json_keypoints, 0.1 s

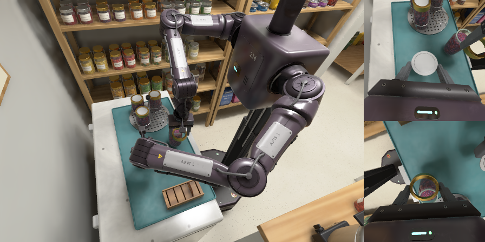R 381 30 1010, 0 0 -100, 99 -10 0, 73. L 541 92 1013, -7 -58 -81, -99 11 0, 66. Base. Camera 540 525 1729, -20 -61 -77, -97 24 7
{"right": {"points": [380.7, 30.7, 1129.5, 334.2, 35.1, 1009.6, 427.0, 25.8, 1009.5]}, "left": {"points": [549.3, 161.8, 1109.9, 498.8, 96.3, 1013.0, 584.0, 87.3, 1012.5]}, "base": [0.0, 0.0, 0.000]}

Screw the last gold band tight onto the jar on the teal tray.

{"right": {"points": [380.4, 31.2, 1129.6, 338.4, 35.1, 1009.6, 422.3, 26.6, 1009.7]}, "left": {"points": [548.9, 162.4, 1109.8, 501.2, 96.5, 1013.0, 581.1, 88.0, 1012.6]}, "base": [0.0, 0.1, -0.069]}
